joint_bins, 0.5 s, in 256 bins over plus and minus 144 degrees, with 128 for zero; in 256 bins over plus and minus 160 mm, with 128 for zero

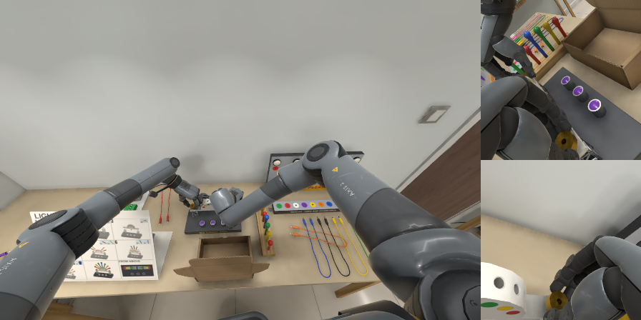R joints 78 28 -116 93 43 -72 143, 562 -49 113, 4 2 -100, 80 -60 2, 19, tips 17 27 124, 25 63 125, 6 62 125, -14 43 56. L joints 56 34 -63 55 109 -72 -91, 585 139 115, -3 1 -100, 33 94 0, 19, tips 18 -27 123, 25 -63 124, 6 -61 124, -14 -42 56. Torso joints 820. Base. Camera 131 -13 782, 73 -13 -67, -17 -99 0

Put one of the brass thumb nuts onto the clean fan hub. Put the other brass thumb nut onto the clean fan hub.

131 134 122 133 115 145 114 95 127 119 128 129 137 128 128 137 128 128 127 131 122 141 126 151 120 151 160 97 128 136 128 129 120 128 128 119 128 128 129 132 128 128 128 128
